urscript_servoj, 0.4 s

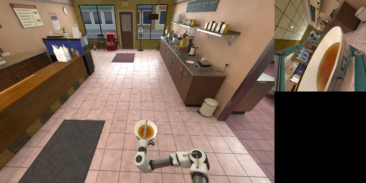R joints 85 31 -116 117 -13 -101 -66, 692 -84 163, 98 -19 -5, -5 1 -100, 140, tips 0 -76 199, 66 39 199, -66 38 199. Torso joints 323. Base. Head 0 36. Camera 116 -6 984, 81 0 -59, 0 -100 0
servoj([1.4876, 0.5393, -2.0237, 2.0421, -0.2342, -1.7623, -1.1545])
rq_move(51)
set_thumb([0.000, -0.076, 0.199])
set_index([0.066, 0.039, 0.199])
set_middle([-0.066, 0.038, 0.199])
set_torso([0.323])
set_base([0.000, 0.000, 0.0000])
set_head([0.0002, 0.6301])

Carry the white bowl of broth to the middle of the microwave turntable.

servoj([1.4891, 0.5403, -2.0199, 2.0472, -0.2281, -1.7632, -1.1580])
rq_move(73)
set_thumb([0.000, -0.077, 0.199])
set_index([0.061, 0.035, 0.201])
set_middle([-0.060, 0.034, 0.201])
set_base([0.022, -0.022, -0.0197])
